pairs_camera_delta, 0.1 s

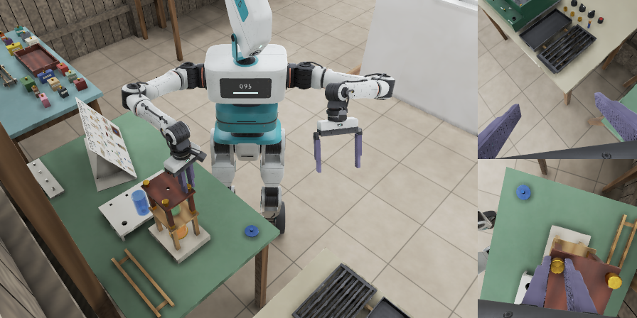R -183 99 1380, 3 70 71, -63 57 -53, 23. L 347 26 1335, 9 96 27, -99 12 -8, 128. Base. Camera 2112, -3 -70 -72

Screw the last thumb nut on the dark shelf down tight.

R: position x=+0 y=+3 z=+5 rotation rx=+1.2 ry=+18.8 rz=+19.3 grip=-23 | L: position x=+0 y=+1 z=-1 | base forward=+0 left=+0 turn_left=+0.0
